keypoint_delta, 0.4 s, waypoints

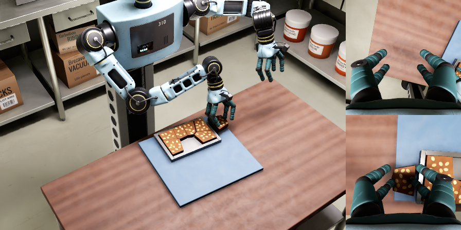R 200 1174 1217, 21 92 -34, -84 0 -54, 50, tips 19 -33 131, 19 33 131, -19 26 132, -19 -27 132. L 394 1037 1334, 27 93 -24, -66 0 -75, 66, tips 19 41 131, 19 -41 131, -19 -40 131, -19 40 131. Base. Camera 1236, 0 69 73, 100 -1 0

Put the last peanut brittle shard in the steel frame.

R475463478505499524532500505t500500500i500500500m500492498r500508499 L500500500t500500500i500500500m500500500r500500500 B500500500
